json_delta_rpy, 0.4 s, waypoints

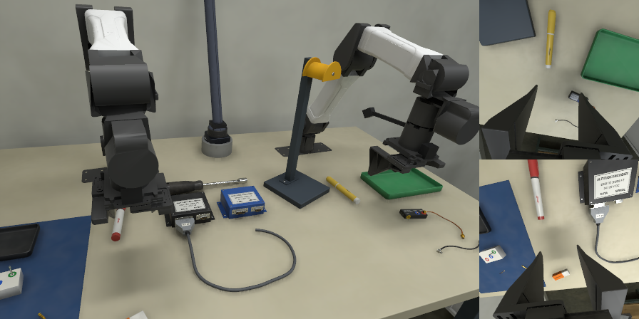R 391 -291 111, -5 -1 -100, 3 100 -1, 62. L 398 294 110, -6 -1 -100, 2 100 -1, 75. Camera 870 -305 464, -81 36 -47, 37 92 7

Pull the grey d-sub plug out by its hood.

{"right": {"position": {"x": -58.3, "y": 87.2, "z": -9.7}, "rotation": {"roll": -0.9, "pitch": -9.1, "yaw": 1.0}}}
